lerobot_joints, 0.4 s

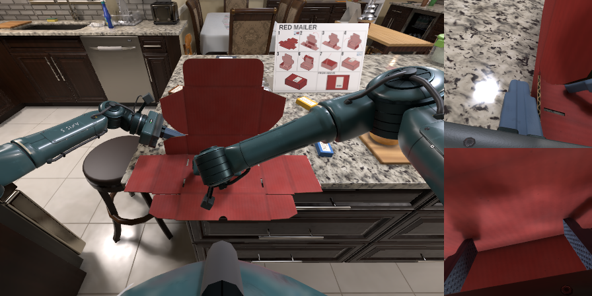R joints 95 9 -114 107 -135 78 -67, 482 8 933, 68 -2 -74, 3 100 0, 100. L joints 67 41 -75 68 -44 60 -82, 567 122 963, 7 -88 -46, -100 -7 0, 0. Torso joints 415. Base. Head 0 43. Camera 109 -1 1348, 73 0 -68, 0 -100 0
{"right_j1.pos": 94.6, "right_j2.pos": 9.4, "right_j3.pos": -114.2, "right_j4.pos": 107.1, "right_j5.pos": -135.5, "right_j6.pos": 78.4, "right_j7.pos": -67.5, "right_grip.pos": 91, "left_j1.pos": 67.3, "left_j2.pos": 40.9, "left_j3.pos": -75.3, "left_j4.pos": 67.8, "left_j5.pos": -43.5, "left_j6.pos": 60.5, "left_j7.pos": -81.5, "left_grip.pos": 0, "t1.pos": 414.8, "forward.pos": 0.0, "left.pos": 0.0, "turn_left.pos": 0.0, "pan.pos": 0.0, "tilt.pos": 43.0}

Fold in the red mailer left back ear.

{"right_j1.pos": 93.8, "right_j2.pos": 12.2, "right_j3.pos": -109.7, "right_j4.pos": 100.3, "right_j5.pos": -116.6, "right_j6.pos": 71.9, "right_j7.pos": -82.6, "right_grip.pos": 91, "left_j1.pos": 66.7, "left_j2.pos": 38.7, "left_j3.pos": -73.9, "left_j4.pos": 55.5, "left_j5.pos": -42.6, "left_j6.pos": 70.0, "left_j7.pos": -90.1, "left_grip.pos": 0, "t1.pos": 413.5, "forward.pos": 0.0, "left.pos": 0.0, "turn_left.pos": 0.0, "pan.pos": 0.0, "tilt.pos": 43.0}
